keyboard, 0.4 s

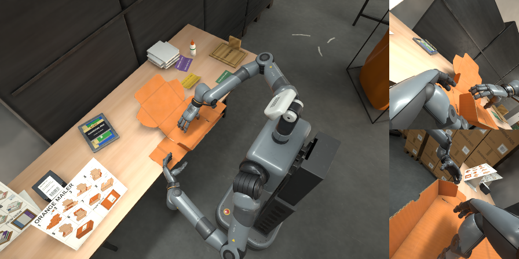R -71 1276 803, -7 100 4, -70 -2 -71, 96, tips 19 -10 122, 29 106 123, 6 103 125, -18 108 121. L -140 1266 573, 50 13 86, 87 -1 -50, 78, tips 16 1 124, 28 -94 125, 6 -94 125, -17 -94 122. Base. Camera 2237, -3 86 51, 100 4 0

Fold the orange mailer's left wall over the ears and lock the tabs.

R> d13 r15 s13 k1 e16 l4 thumb -1 -1 -1 middle 0 1 -1 L> d30 f12 s36 l15 z15 thumb 1 7 0 index 1 -8 0 middle 0 -8 0 ring -1 -8 -1
